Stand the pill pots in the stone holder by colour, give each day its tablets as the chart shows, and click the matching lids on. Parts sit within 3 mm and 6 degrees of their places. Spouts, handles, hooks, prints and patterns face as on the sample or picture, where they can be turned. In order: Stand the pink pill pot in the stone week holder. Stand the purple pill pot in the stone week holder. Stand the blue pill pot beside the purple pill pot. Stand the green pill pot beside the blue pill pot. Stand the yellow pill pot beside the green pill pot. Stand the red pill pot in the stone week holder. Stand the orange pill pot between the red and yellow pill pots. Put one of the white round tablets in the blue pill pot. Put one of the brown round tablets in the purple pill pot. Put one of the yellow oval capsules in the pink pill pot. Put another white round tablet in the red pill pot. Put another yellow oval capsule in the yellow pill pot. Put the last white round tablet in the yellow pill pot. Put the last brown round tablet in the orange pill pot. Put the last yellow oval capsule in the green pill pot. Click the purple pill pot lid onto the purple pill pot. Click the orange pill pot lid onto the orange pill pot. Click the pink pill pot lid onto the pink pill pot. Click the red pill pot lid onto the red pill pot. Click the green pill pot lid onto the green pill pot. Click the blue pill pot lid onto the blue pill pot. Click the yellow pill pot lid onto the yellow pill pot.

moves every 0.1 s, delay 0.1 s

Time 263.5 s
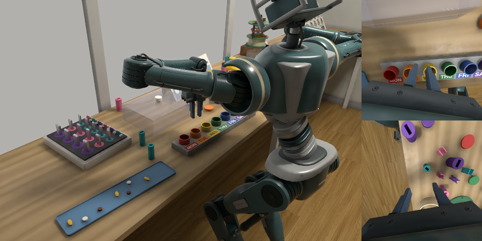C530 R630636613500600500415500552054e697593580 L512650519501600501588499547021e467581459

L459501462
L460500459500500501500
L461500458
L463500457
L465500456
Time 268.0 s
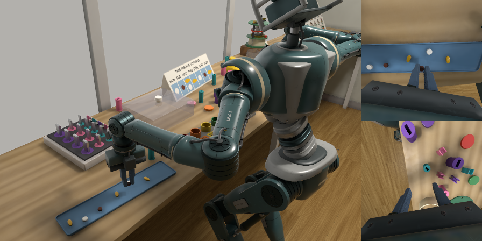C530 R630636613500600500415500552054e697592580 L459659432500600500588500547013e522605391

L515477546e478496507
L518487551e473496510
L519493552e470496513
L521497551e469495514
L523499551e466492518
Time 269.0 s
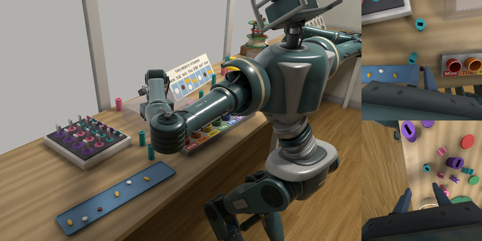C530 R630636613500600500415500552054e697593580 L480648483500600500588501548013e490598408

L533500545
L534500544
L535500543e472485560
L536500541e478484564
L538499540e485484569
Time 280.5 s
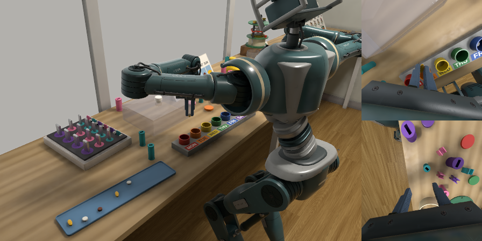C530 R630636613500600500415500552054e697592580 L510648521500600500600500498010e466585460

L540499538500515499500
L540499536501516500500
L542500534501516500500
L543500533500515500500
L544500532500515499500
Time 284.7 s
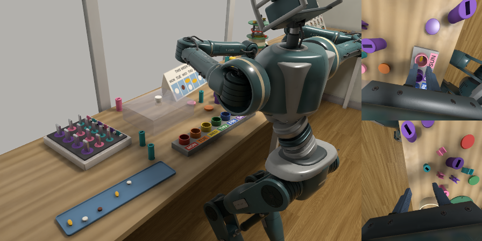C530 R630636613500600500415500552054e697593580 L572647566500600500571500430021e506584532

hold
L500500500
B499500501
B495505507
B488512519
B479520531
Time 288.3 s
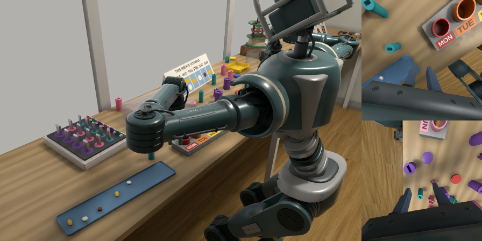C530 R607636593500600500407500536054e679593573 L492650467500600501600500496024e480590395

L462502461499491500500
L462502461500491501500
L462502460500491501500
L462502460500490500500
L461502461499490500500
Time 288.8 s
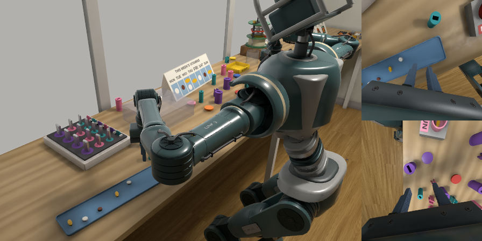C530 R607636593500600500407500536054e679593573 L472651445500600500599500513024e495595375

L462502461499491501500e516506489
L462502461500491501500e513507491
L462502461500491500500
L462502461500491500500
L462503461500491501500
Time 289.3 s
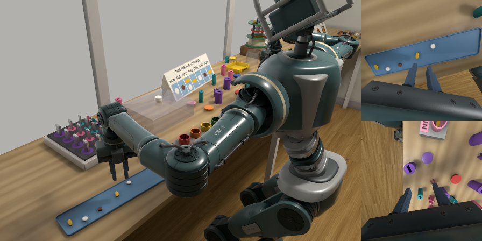C530 R607636593500600500407500536054e679593573 L452652424501600500595499530024e503597369

L462505461499491501500
L462509462499491500500
L465513465500491500500
L475515475500493501500
L486514487500496501500
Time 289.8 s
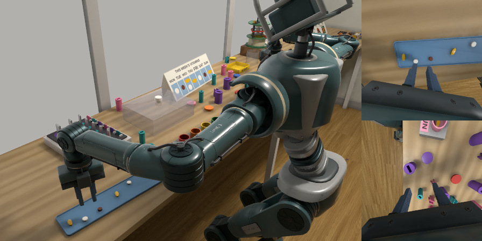C530 R607636593500600500407500536054e679593573 L433657403501600500589499545024e501596370

L494510496
L497506498
hold
L500501500
hold
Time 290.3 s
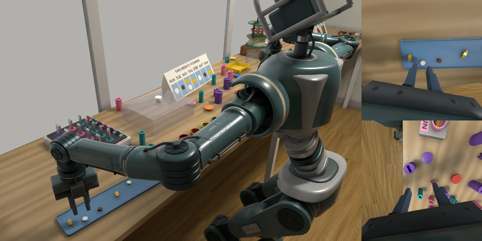C530 R607636593500600500407500536054e679593573 L430660401500600500588500547024e499596372

L500500500499499500500
hold
L500500501500500500500
hold
L500500500
L500501500
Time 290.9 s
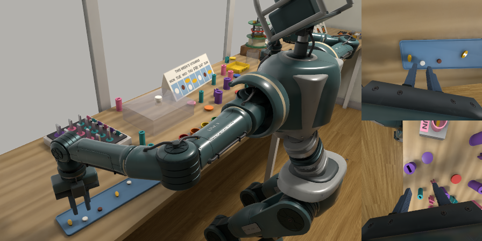C530 R607636593500600500407500536054e679593573 L430661401500600500588500547024e499596372

L501506500500497500500
L502513501500495500500
L501517501500495500500
L501518501500496500500
L501514500
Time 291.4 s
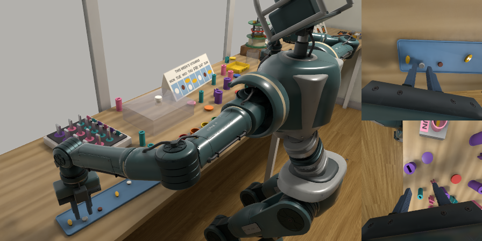C530 R607636593500600500407500536054e679593573 L431666401500600500585500553024e499596372

L501509500
L500504500
hold
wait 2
L500500501500500500486
hold
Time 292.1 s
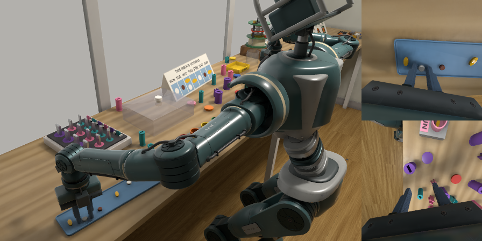C530 R607636593500600500407500536054e679593573 L431670401500600500584500554024e498596372

L500500500
hold
hold
L500500500500500500495
L500500500500500500504
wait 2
L500486501
L502472503
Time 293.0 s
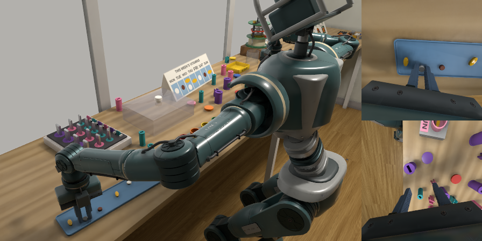C530 R607636593500600500407500536054e679593573 L431670401500600500584500554015e498596372

L509462511500501500500e508503495
L517459520e509504494
L524466530500501500500e506503496
L529476537e503502498
L532487541500501499500
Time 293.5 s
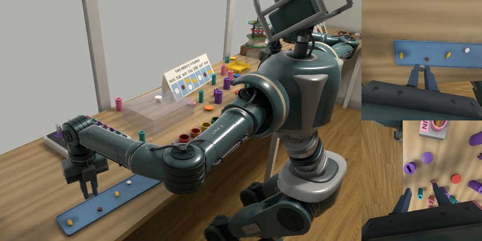C530 R607636593500600500407500536054e679592573 L437651410499600500585501553015e502597370

L534493543500501499500
L535498544500501499500
L535500544
L534501543501501499500
L534501544
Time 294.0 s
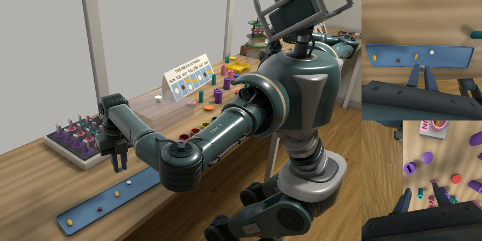C530 R607636593500600500407500536054e679592573 L455648433500600499586501552015e499596372

L534500544500501500500
L534500544500501500500
L534500543
L534500543501501499500
L534500543e475488538
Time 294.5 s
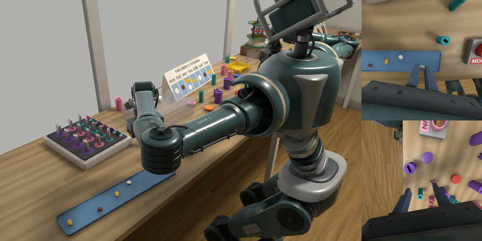C530 R607636593500600500407500536054e679592573 L473648456499600500587501550015e488593382

L534500543500501499500
L534500543
L534502543500501500500
L533502543
L531503541
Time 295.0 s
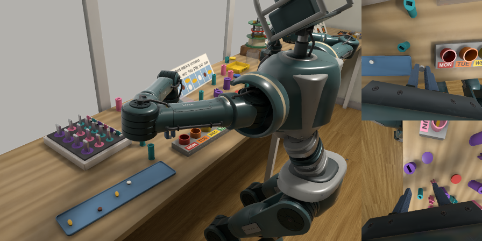C530 R607636593500600500407500536054e679592573 L491648480500600499588501548015e475587407

L524505531501501499500e493497541
L515506519e497498525
L508505510e499499514
L503503505
L501501502
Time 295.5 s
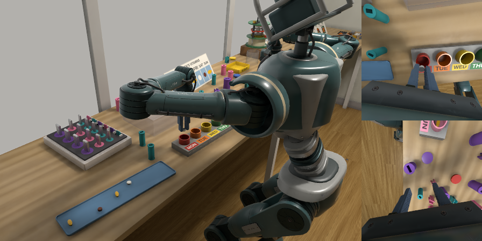C530 R607636593500600500407500536054e679592573 L502650494500600500588500547015e471586426

hold
hold
hold
hold
L500506500
L500512500
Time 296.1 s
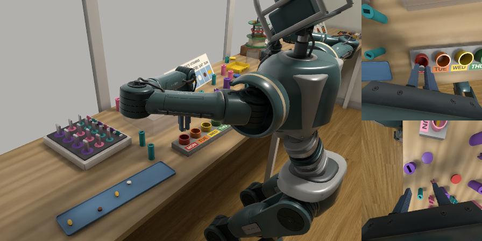C530 R607636593500600500407500536054e679592573 L503651495500600500588500547015e471586427

L500516500
L500516501
L500512500
L500507500
L500503500
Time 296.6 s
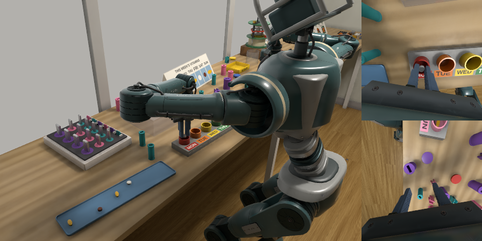C530 R607636593500600500407500536054e679592573 L503658495500600500588500547015e470590428

hold
hold
L500500500500500500511
hold
hold
hold
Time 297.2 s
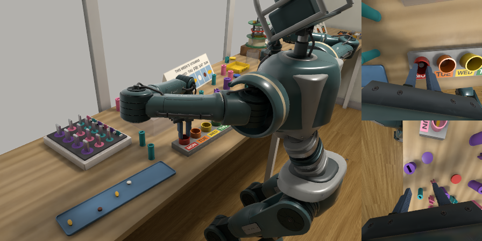C530 R607636593500600500407500536054e679592573 L503659495500600500588500547026e470590428

hold
hold
hold
L495492494500499500493
L488485485
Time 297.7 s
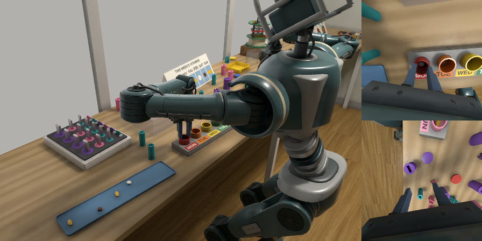C530 R607636593500600500407500536054e679592573 L503659495500600500588500547026e470590428

L477486473500499500500
L468492463500499500500
L464496459500498500500
L464498458
L464499458500498501500
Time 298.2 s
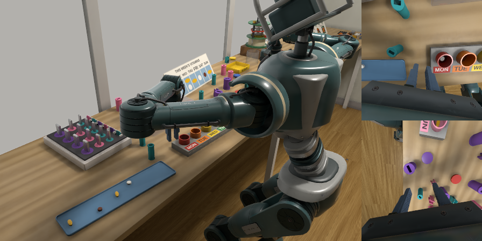C530 R607636593500600500407500536054e679592573 L490653480500600501587499549019e475590406

L463500458500498501500
L464500458499498500500
L464500458499498500500
L464500458500498500500
L463500458500498501500
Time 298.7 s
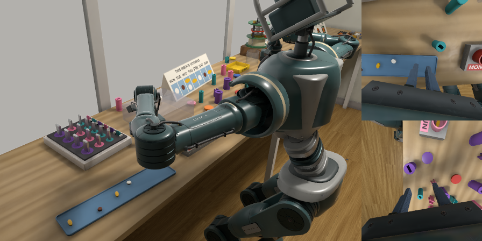C530 R607636593500600500407500536054e679592573 L471653457500600500585500553019e488593383

L463500458499498501500
L464500459499498500500
L464500458500498500500
L464500458500498501500e510504492
L463500458e506504496
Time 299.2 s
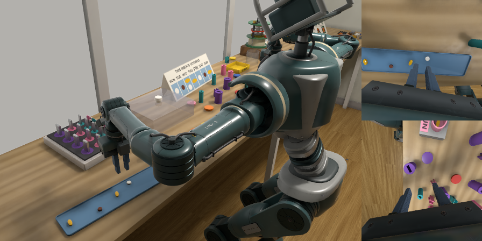C530 R607636593500600500407500536054e679592573 L451653434501600500583499556019e497595374

L463501458499498500500e502502500
L463502458500498500500
L464503459500498501500
L464507460
L466511463499498501500
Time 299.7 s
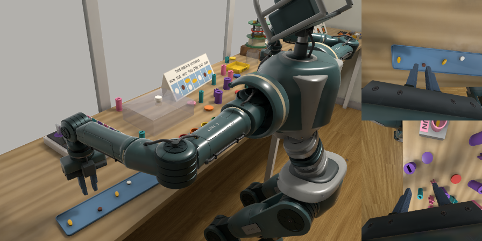C530 R607636593500600500407500536054e679593573 L432654411500600501581499559019e497596373

L476515473
L487515486
L494510495500500500500
L497506498
L499503499
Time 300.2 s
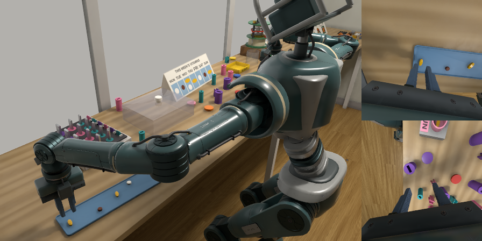C530 R607636593500600500407500536054e679593573 L421660398500600500580500560019e493595377

hold
hold
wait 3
L499505502500503500500
L499510503500507500500
L500515504500509500500
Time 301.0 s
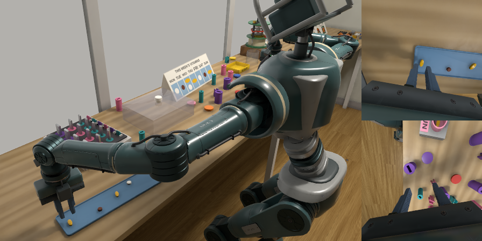C530 R607636593500600500407500536054e679593573 L421661398500600500581500559019e493595378

L500517503500509501500
L500515502500506501500
L500512501
L500507500
hold
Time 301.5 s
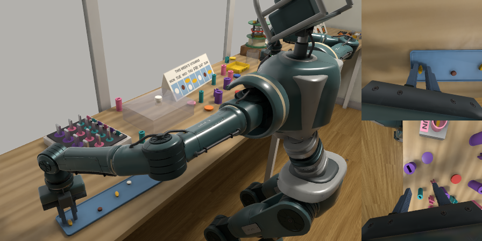C530 R607636593500600500407500536054e679593573 L421669400499600500587501549019e491596379

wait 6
L500500500500500500489
hold
hold
hold
hold
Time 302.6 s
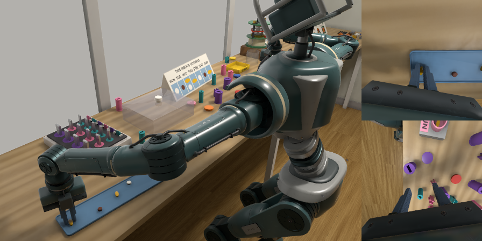C530 R607636593500600500407500536054e679593573 L421670400499600500587501549010e491596379

L500500501500500500497
L500500501500500500497
L500500500500500500497
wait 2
L501486502500502500500
L505473506500505500500
L515467517500509500500
L526470528500512500500
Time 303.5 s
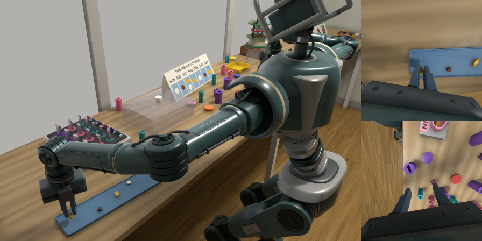C530 R607636593500600500407500536054e679593573 L422662402499600500590501544010e493596378

L533478536500513499500
L535487540500513499500
L537494543500513500500
L538498543500513500500
L538500542500513499500
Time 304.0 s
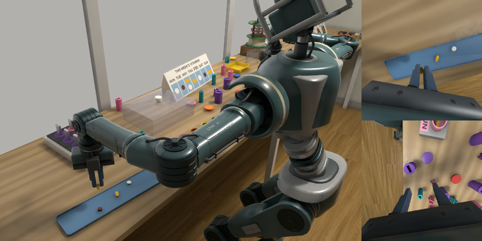C530 R607636593500600500407500536054e679593573 L440654422499600500598501522010e498595373

L538501542500514499500
L538501543500514499500
L538501543500513499500
L537501543500513499500
L537500543501513499500
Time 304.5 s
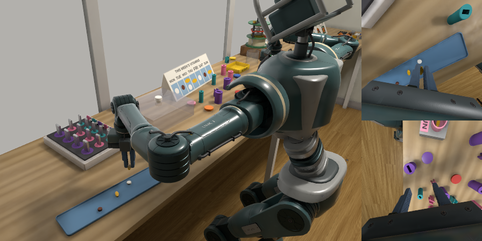C530 R607636593500600500407500536054e679593573 L460654445499600499600500497010e494595376

Re500501500 L537500542501513499500e480497524
L538500542500513500500e477497529
Re500502500 L537500543500513500500e476496535
L537501542500513499500e476498540
Re500503500 L536500542501513499500e477497544
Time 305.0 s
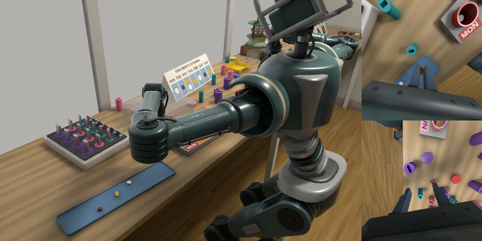C530 R607636593500600500407500536054e679594573 L480654468500600500596500473010e482594391

Re500496500 L537500541500513500500e488497525
L537499542500513500500e482498555
L538500543499514500500e484498561
L537500543500513500500e490498561
L537500542501513499500e496499560
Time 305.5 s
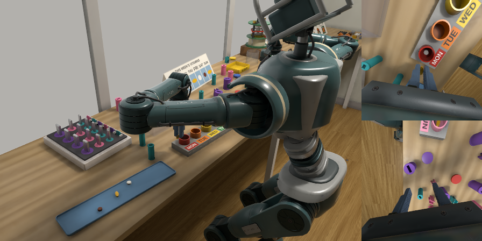C530 R607637593500600500407500536054e679594573 L500654491500600499586500450010e471593419

L536500542501513499500e501501560
L537502543500513500500e506500562
L537504542500513500500
L535506539500513500500
L526507529501510499500
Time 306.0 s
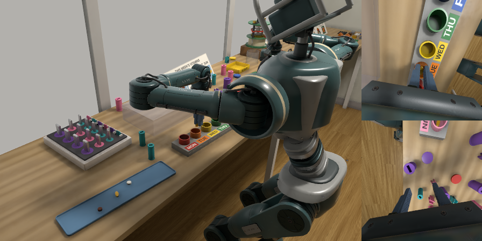C530 R607636593500600500407500536054e679594573 L519655514500600499572500431010e473593452

L515509518501506499500
L507507509
L503504504
L501502502
hold
